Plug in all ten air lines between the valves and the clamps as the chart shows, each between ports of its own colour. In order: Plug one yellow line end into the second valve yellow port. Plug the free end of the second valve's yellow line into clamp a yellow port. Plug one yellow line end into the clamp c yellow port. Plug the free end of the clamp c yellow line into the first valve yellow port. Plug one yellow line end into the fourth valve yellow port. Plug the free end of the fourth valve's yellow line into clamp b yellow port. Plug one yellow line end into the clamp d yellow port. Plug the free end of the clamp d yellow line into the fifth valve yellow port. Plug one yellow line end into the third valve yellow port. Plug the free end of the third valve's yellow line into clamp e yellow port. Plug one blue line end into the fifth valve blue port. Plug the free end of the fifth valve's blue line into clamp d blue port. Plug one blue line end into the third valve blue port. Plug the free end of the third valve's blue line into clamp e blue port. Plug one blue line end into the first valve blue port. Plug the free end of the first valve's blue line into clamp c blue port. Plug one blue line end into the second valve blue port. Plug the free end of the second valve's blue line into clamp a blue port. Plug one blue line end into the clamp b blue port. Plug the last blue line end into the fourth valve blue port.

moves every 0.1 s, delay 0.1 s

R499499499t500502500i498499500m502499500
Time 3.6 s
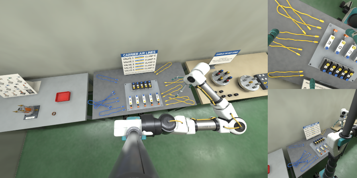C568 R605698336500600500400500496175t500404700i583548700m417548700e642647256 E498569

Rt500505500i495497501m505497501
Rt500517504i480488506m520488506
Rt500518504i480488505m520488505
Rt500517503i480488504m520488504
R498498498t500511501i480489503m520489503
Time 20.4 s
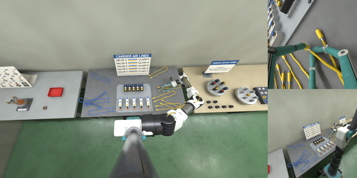C568 R587779362424561480559579516013t500476701i506503700m494503700e624688298 E498569

Rt500509499
Rt500510498
Rt500510498m501498500
Rt500506498i494496498m507495498
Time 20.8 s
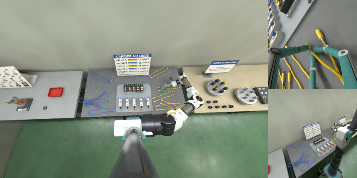C568 R587779362424561480559579516007t500486700i506504700m494505700e624688298 E498569

Rt500510496i485491494m516490493
Rt500512495i483489492m518488491
hold
R499494499
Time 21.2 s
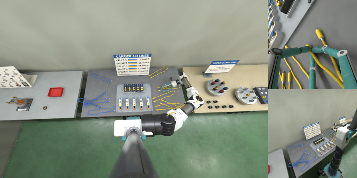C568 R587779362424561480559579516002t500489699i504502699m494504700e624688298 E498569

R498486499i484491493
R498478499
R498474499
R498477499
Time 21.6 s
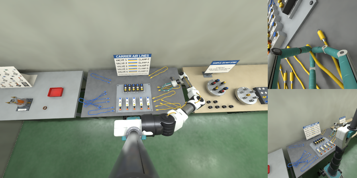C568 R587775362424562480559579516002t500489699i504502699m495504700e626685296 E498569

R499485499
hold
hold
hold
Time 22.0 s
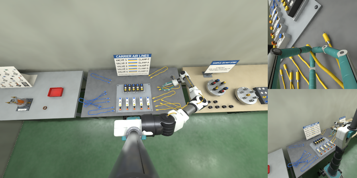C568 R587771362424562480560579516002t500489699i504502699m495504700e627683295 E498569

R494489499501498497500e503492501
R489477498502497494500
R482461499503495491500
R477451497504493489500
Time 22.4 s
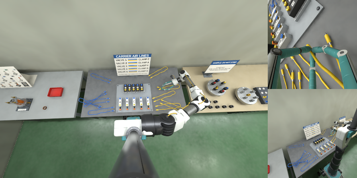C568 R584765361428566479563575519002t500489699i504502699m495504700e630678292 E498569

R472443498506491486500
R468440498507490485500
R461442498508489484500
R454448497509489484500
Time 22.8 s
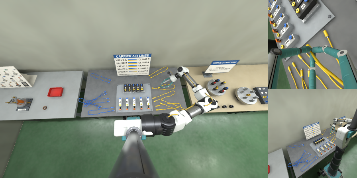C568 R577748361441577477571563530002t500489699i504502699m495504700e633670290 E498569

R445458497510489484500
R439468496510489484500
R434479495511489485500e485503530
R431488495511489486500e481506535
